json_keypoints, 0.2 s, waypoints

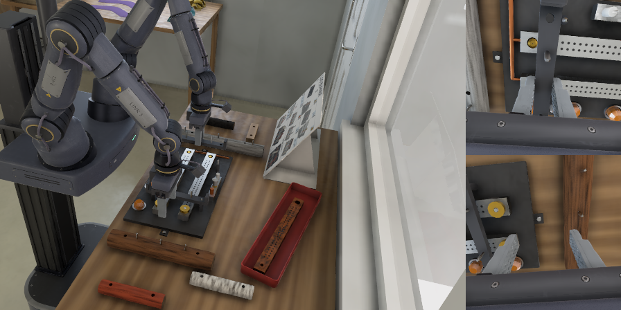R 402 -229 123, -1 0 -100, 0 -100 0, 68. L 389 133 103, 0 0 -100, 0 -100 0, 22. Base. Camera 686 -1027 910, -12 80 -58, 97 21 9
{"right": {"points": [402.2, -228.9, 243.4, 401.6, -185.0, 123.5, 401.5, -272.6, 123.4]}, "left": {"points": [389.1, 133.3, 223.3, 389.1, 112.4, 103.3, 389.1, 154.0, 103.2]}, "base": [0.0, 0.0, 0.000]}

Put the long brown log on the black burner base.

{"right": {"points": [408.1, -295.4, 256.7, 408.1, -250.6, 137.1, 408.0, -338.2, 136.4]}, "left": {"points": [388.7, 108.6, 194.5, 389.0, 98.3, 74.5, 389.1, 118.3, 74.5]}, "base": [0.6, 0.3, -0.001]}
